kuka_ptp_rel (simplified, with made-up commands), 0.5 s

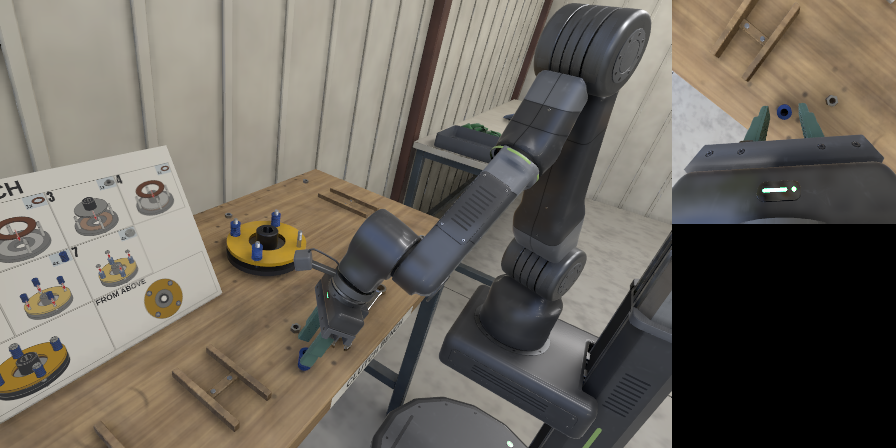R joints -70 31 104 -24 26 -133, 319 433 46, 28 27 -92, 69 -73 0, 42. Torso joints 411. Base. Camera 71 816 536, 45 -75 -49, -81 -57 13

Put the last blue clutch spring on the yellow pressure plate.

PTP_REL {A1 0.27, A2 2.39, A3 1.23, A4 -3.49, A5 -3.24, A6 3.53}
GRIP(1.5)
